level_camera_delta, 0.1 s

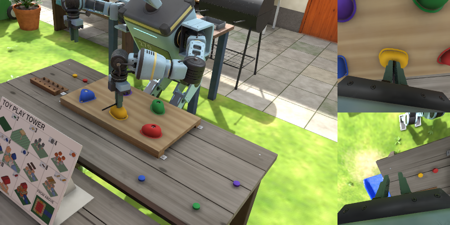R -453 729 1797, 0 100 0, 75 0 -66, 25. L -142 791 1265, 0 100 0, 56 0 -83, 7. Base. Camera 1684, 5 54 84, 100 -9 0

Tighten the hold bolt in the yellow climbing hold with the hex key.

R500500500 L499498500499472500493 B500500500
